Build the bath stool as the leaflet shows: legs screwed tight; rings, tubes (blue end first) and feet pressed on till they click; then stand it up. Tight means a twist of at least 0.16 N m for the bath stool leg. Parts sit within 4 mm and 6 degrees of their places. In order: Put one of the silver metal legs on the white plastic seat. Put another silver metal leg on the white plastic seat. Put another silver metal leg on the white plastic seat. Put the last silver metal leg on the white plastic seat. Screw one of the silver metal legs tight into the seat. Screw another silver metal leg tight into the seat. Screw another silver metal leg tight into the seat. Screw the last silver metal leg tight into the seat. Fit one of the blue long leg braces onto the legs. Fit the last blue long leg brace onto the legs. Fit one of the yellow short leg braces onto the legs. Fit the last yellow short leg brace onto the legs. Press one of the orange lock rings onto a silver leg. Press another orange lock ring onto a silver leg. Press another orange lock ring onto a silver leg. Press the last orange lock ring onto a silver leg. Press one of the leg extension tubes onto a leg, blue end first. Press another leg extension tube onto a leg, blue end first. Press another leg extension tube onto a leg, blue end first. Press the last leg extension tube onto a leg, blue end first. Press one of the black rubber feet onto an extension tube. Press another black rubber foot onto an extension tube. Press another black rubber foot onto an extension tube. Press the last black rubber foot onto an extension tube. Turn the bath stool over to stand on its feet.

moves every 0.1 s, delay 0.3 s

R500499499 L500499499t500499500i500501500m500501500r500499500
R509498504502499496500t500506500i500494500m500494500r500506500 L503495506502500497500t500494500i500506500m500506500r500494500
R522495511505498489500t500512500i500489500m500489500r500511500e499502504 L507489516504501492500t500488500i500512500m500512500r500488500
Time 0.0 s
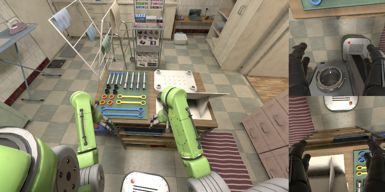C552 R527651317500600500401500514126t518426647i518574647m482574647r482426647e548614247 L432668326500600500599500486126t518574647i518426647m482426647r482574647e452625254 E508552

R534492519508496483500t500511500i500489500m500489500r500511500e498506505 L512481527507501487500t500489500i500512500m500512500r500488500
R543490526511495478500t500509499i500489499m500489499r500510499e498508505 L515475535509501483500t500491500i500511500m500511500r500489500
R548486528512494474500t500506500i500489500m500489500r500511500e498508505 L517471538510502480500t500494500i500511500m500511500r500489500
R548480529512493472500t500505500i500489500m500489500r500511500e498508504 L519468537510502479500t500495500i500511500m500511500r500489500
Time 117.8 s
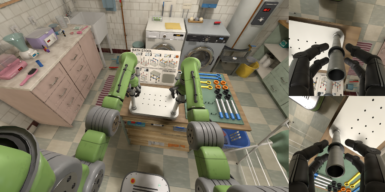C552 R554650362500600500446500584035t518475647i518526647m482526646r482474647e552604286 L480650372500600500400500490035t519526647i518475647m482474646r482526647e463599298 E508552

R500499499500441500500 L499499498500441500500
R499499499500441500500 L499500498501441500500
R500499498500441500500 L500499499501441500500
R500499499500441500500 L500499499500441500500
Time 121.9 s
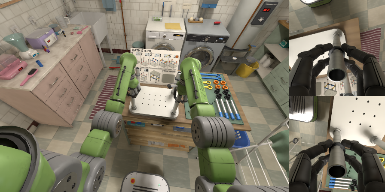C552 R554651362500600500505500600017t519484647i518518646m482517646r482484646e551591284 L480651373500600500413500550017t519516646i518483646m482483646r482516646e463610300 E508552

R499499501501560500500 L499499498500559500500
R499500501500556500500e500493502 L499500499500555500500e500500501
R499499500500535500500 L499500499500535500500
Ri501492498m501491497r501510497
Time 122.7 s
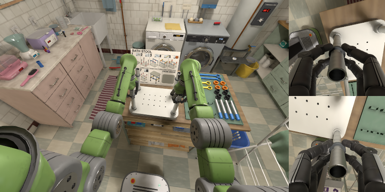C552 R554652362499600500600501509017t519485647i518518646m482518646r482485646e551594285 L480652373500600500537500593017t519517646i518484646m482484646r482517647e464611300 E508552

Rt500502499i500498499m500498499r500502499 Lt500498499i500503499m500502499r500497499
Rt500499500i500501500m500501500r500499500 Lt500501500i500499500m500499500r500501500
Rt500498500i500501500m500501500r500499500 Lt500501500i500499500m500499500r500501500
Rt500498500i500502500m500502500r500498500 Lt500502500i500498500m500498500r500502500
Rt500498500i500502500m500502500r500498500 Lt500502500i500498500m500498500r500502500
Rt500494500i500506500m500506500r500494500 Lt500506500i500494500m500494500r500506500
Rt500492500i500506500m500508500r500491500 Lt500506500i500493500m500492500r500507499
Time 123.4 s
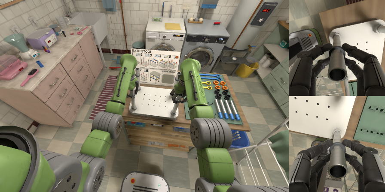C552 R554652362500600500600500509021t519483647i518520647m482520647r482483647e551594285 L480652373500600501537500593021t519519647i518482647m482482646r482519647e464611300 E508552

Ri500504500m500508500
Ri500501500m500502500r500496500 Li500497500m500497500r500503500
R500499498500496500500m500498500 L500499498500496500500t499501500
R500499498500476500500e500508502 L500499498500475500500r500499500
R500500498500453500500 L500499499500453500500r500499500
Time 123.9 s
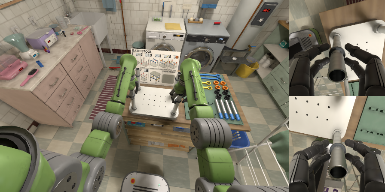C552 R554652362500600500600500510034t519475647i518526647m482527647r482475647e552594284 L480652372500600500537500593033t519525647i518476647m482475646r482525646e464611299 E508552

R500500499500443500500 L500500499500443500500
R500499499500442500500 L500499499500441500500
R500499499500441500500 L500499499500441500500
R500499499500441500500e500512503 L499499498500441500500
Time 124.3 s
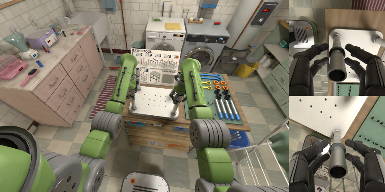C552 R554652362500600500584500554035t519474647i518526647m482526647r482474647e552597285 L480652372500600500490500600035t518526647i518475647m482474646r482526647e464608299 E508552

R500499499500441501500 L500500498500441500500
R500500499500441501500 L500499499500441500500
R500500499500442500500 L500498499500441500500
R500500499500441500500 L500499499501441500500
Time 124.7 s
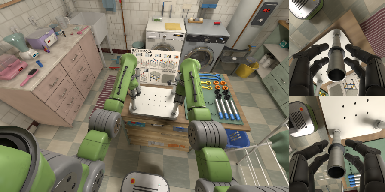C552 R554652362500600500511500599035t519474647i518526647m482526647r482474647e552602285 L480652372500600500416500554035t518526647i518475647m482474646r482526647e463603298 E508552

R500499499500441500500e500503503 L499500499501441500500e500493500
R500499498500441500500e500498502 L499499499500441500500e500498502
R500499498500441500500 L500499498500441499500
R500500499500441500500e500502503 L500499498500441500500e500500501
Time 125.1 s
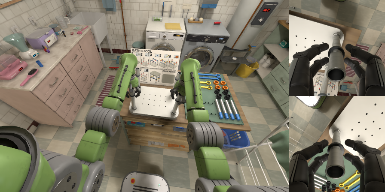C552 R554652362500600500438500578035t519474647i518526647m482526647r482474647e552605286 L480652372500600500402500479035t518526647i518475647m482474646r482526647e463598297 E508552

R500499499500441500500e500499503 L500500499500441500500e500502502
R500499499500442500500e500498502 L500499500501441500500e500500502
R499499499500442500500e500498502 L500499499500441500500e500501501
R499500498500441500500 L500499498500441500500
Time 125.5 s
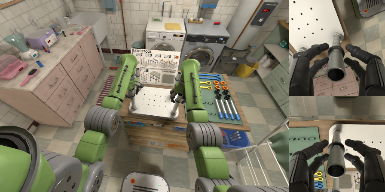C552 R554652362500600500400500501035t519474647i518526647m482526647r482474647e552605286 L480652372500600499455499411035t518526647i518475647m482474646r482526647e463598297 E508552

R500499498500441500500e500503502 L500499498500441500500e500500501
R500499499500441500500e500499502 L500499498501441500500e500503501
R500499499500441500500e500497502 L500500498500441500500e500501501
R500499499500445500500t500503500i500497500m500497500r500503500e500497501 L500499499500445500500t500497500i500503500m500502500r500497500e500500502
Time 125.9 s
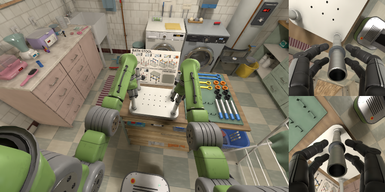C552 R554652362500600500436500423035t519474647i518526647m482526647r482474647e552606286 L480652372500600500541500409035t518526647i518475647m482474646r482526647e463597297 E508552

R500499499501466500500t500505500i500495500m500495500r500505500 L500499499500466500500t500495500i500505500m500504500r500495500
Rt500505500i500495500m500495500r500505500 L500499499501488500500t500495500i500505500m500504500
R500499498500498500500t500505500i500495500m500495500r500505500 Lt500495500i500505500m500504500r500495500
Rt500505500i500499500m500495500r500505500 Lt500495500i500505500m500504500r500495500
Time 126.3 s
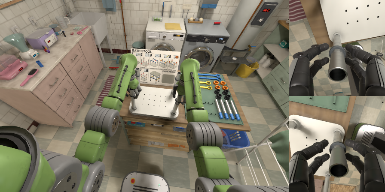C552 R554652362500600500518500402034t519475647i518525647m482525647r482475647e552605286 L480652372500600500596500473034t518525647i518475647m482474646r482525647e463598297 E508552

Rt500505500i500501500m500494500r500505500 Lt501500500i500505500m500504500r500495500
Rt500505500m500499500r500505500 Lt500501500i500505500m500504501r500495500
Rt500500499r500505500 Li500500499m500504501r500500499
Rt500502499i500497499m500495498r500502499 Lm500505500r500500499
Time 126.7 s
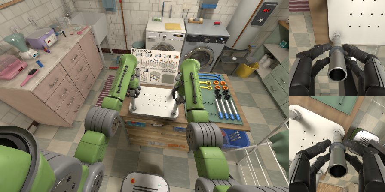C552 R554652362500600500529500404023t519482647i518521647m482520647r482481647e551605286 L480652372500600501599500483022t518519647i518481647m482480646r482519647e463598297 E508552

Rt500506498i500491498m500489497r500506498 Lt500497499i500504499m500503499r500496499
Rt500509497i500488496m500486495r500508496 Lt500493498i500510497m500507497r500490497
Rr500509497 Lt500492498i500511497m500508497r500488497
R500499499500505500500t499505498i500494498m500492497r500505498 L500500499500504500500m500508497
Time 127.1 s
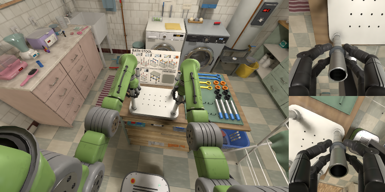C552 R554652362500600500528500404023t519483647i518522647m482519647r482484647e552605286 L480652372500600500599500483024t518521647i518482646m482483647r482520647e463598297 E508552

R500499499500525500500 L500500499500525500500t500496499i500509498m500506498r500491498
R500499499500547500500 L499499499500547500500i500509497e501510504
R500499499500557500500t500506498 L499500498500557500500t500496498r500491497
R500499499500559500500t500507498i500493498m500491497r500506498 L500500498500559500500t500495498i500511496m500508497r500490496
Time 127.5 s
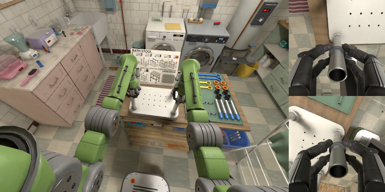C552 R554652362500600500521500402020t519484646i518520646m482517647r482485646e551605286 L480652372500600500597500476019t519518647i518483646m482484647r482518647e463598297 E508552

R499499499501559500500t500508498i500492498m500490497r500507498 L500500499500559500500t500494498r500489496
R499499498501560499500t499508497i500491497r500507497 L500500499500560500500i500512496m500509497
R499499498500559500500m500490497 L499499498500559500500
R499499499500559500500 L499500498500559500500
